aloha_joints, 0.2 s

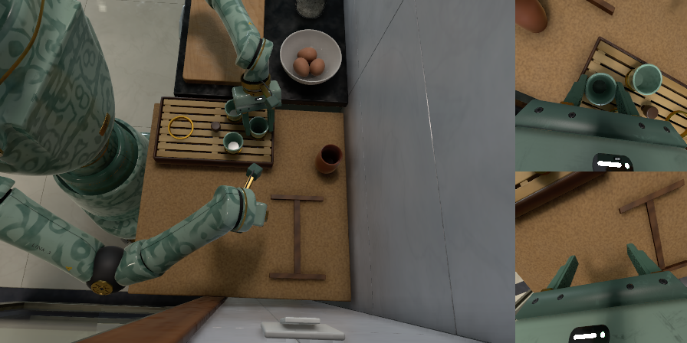R joints 59 20 -36 91 107 -141 5, 551 -144 98, 5 19 -98, 100 2 5, 90. L joints 67 34 -63 99 93 -88 17, 541 85 75, 19 -41 -89, -91 -42 0, 50. Torso joints 267. Base. Camera 585 -301 914, -2 31 -95, 98 22 4
[1.173, 0.590, -1.105, 1.729, 1.631, -1.529, 0.288, 0.45, 1.026, 0.351, -0.628, 1.585, 1.864, -2.460, 0.091, 0.81, 0.267, 0.000, 0.000, 0.000]

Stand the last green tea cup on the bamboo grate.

[1.169, 0.594, -1.104, 1.739, 1.621, -1.525, 0.290, 0.62, 1.026, 0.351, -0.628, 1.585, 1.864, -2.460, 0.091, 0.81, 0.267, 0.000, 0.000, 0.000]
